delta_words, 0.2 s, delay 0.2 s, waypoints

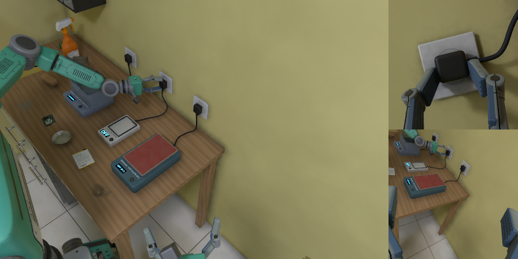R 9 557 256, -9 27 96, 98 -12 12, 116. L -109 835 1048, 95 10 31, -9 100 -2, 40. Base. Camera 965, 4 73 68, 100 -6 0

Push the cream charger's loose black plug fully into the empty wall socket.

R right 3 down 1 away 2 tipaway 0 L right 8 away 6 tipaway 0 close 10 B500500500
